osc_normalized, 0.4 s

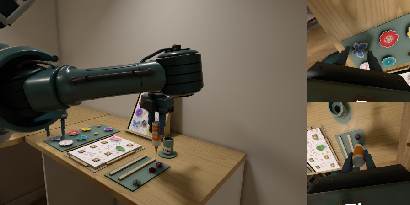R 434 -268 148, 1 0 -100, -1 -100 0, 30. L 337 250 34, 0 -1 -100, 81 -58 0, 52. Base. Camera -149 -717 419, 76 61 -23, 63 -78 2

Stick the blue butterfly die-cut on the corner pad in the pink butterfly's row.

[0.000, 0.000, 0.000, 0.000, 0.000, 0.000, 0.54, 0.006, -0.011, -0.057, 0.000, 0.000, 0.000, 0.05, 0.000, 0.000, 0.000]
